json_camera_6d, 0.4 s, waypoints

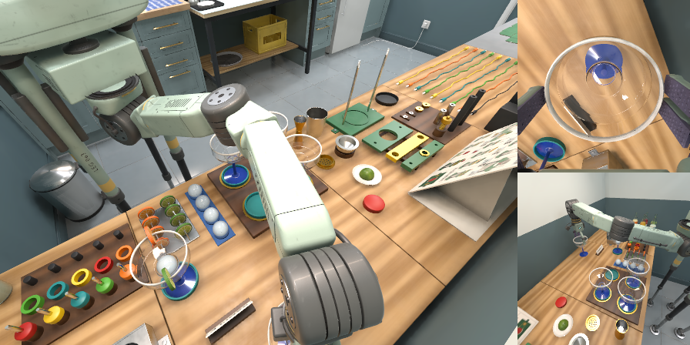R 69 265 391, 5 67 74, 8 74 -67, 120. Base. Camera 605, -5 -67 -74
{"arm": {"position": [0.069, 0.265, 0.391], "rotation": [0.996, -0.090, 0.020, 0.080, 0.739, -0.669], "gripper": 0.120}, "base": [0.000, 0.000, 0.000]}

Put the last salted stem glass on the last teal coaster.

{"arm": {"position": [0.069, 0.265, 0.391], "rotation": [0.996, -0.090, 0.020, 0.080, 0.738, -0.670], "gripper": 0.106}, "base": [0.000, 0.000, 0.000]}
